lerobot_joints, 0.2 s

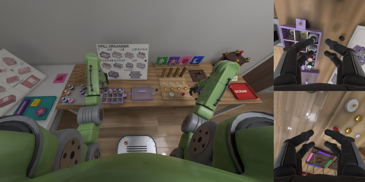R joints 35 -22 95 44 111 158 48, 408 -424 119, 0 0 -100, 88 48 0, 26, tips 18 -21 146, 18 21 147, -18 21 147, -18 -21 147. L joints 7 -6 76 43 62 -149 -118, 527 245 83, 0 -1 -100, 99 14 0, 28, tips 18 22 147, 18 -22 147, -18 -22 147, -18 22 146. Torso joints 653. Base. Camera 101 -1 685, 52 -1 -85, -2 -100 0
{"right_j1.pos": 34.7, "right_j2.pos": -22.2, "right_j3.pos": 94.7, "right_j4.pos": 43.9, "right_j5.pos": 111.5, "right_j6.pos": 157.9, "right_j7.pos": 47.8, "right_grip.pos": 21, "right_thumb_x.pos": 18.4, "right_thumb_y.pos": -21.0, "right_thumb_z.pos": 146.3, "right_index_x.pos": 18.4, "right_index_y.pos": 21.0, "right_index_z.pos": 146.7, "right_middle_x.pos": -18.4, "right_middle_y.pos": 21.0, "right_middle_z.pos": 146.7, "right_ring_x.pos": -18.4, "right_ring_y.pos": -21.0, "right_ring_z.pos": 146.8, "left_j1.pos": 6.6, "left_j2.pos": -5.9, "left_j3.pos": 75.8, "left_j4.pos": 43.3, "left_j5.pos": 61.7, "left_j6.pos": -148.8, "left_j7.pos": -117.6, "left_grip.pos": 22, "left_thumb_x.pos": 18.2, "left_thumb_y.pos": 21.9, "left_thumb_z.pos": 147.2, "left_index_x.pos": 18.4, "left_index_y.pos": -22.4, "left_index_z.pos": 146.8, "left_middle_x.pos": -18.4, "left_middle_y.pos": -22.4, "left_middle_z.pos": 146.9, "left_ring_x.pos": -18.4, "left_ring_y.pos": 21.7, "left_ring_z.pos": 146.4, "t1.pos": 653.5, "forward.pos": 0.0, "left.pos": 0.0, "turn_left.pos": 0.0}

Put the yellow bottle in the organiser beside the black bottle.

{"right_j1.pos": 34.7, "right_j2.pos": -22.2, "right_j3.pos": 94.7, "right_j4.pos": 43.9, "right_j5.pos": 111.4, "right_j6.pos": 157.9, "right_j7.pos": 47.8, "right_grip.pos": 21, "right_thumb_x.pos": 18.4, "right_thumb_y.pos": -21.4, "right_thumb_z.pos": 147.1, "right_index_x.pos": 18.4, "right_index_y.pos": 21.5, "right_index_z.pos": 146.8, "right_middle_x.pos": -18.4, "right_middle_y.pos": 21.5, "right_middle_z.pos": 146.8, "right_ring_x.pos": -18.4, "right_ring_y.pos": -21.5, "right_ring_z.pos": 146.9, "left_j1.pos": 13.3, "left_j2.pos": -0.3, "left_j3.pos": 70.4, "left_j4.pos": 43.2, "left_j5.pos": 61.3, "left_j6.pos": -149.1, "left_j7.pos": -127.6, "left_grip.pos": 22, "left_thumb_x.pos": 18.2, "left_thumb_y.pos": 22.6, "left_thumb_z.pos": 147.2, "left_index_x.pos": 18.4, "left_index_y.pos": -22.6, "left_index_z.pos": 146.9, "left_middle_x.pos": -18.4, "left_middle_y.pos": -22.3, "left_middle_z.pos": 147.0, "left_ring_x.pos": -18.4, "left_ring_y.pos": 21.4, "left_ring_z.pos": 146.6, "t1.pos": 653.5, "forward.pos": 0.0, "left.pos": 0.1, "turn_left.pos": 0.0}
